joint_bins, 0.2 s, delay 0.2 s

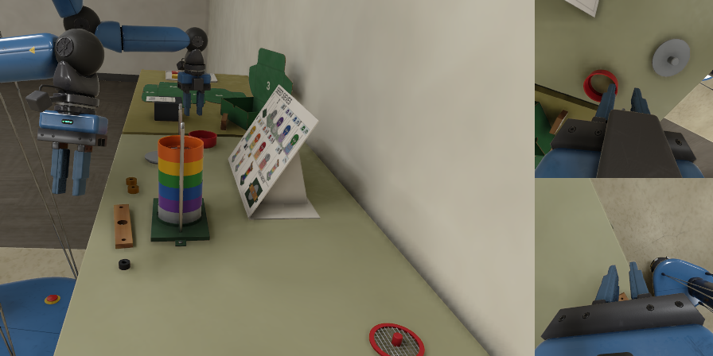R joints 11 1 101 -20 -97 -105, 434 -361 185, 0 -34 -94, -100 -1 0, 22. L joints 22 14 78 0 -93 -82, 488 378 138, 0 -1 -100, -87 -50 1, 31. Torso joints 825. Base. Camera 772 -1018 513, -1 92 -38, 99 5 9

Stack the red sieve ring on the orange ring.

128 128 128 128 128 128 60 135 133 105 128 147 121 84 128 128 128 128
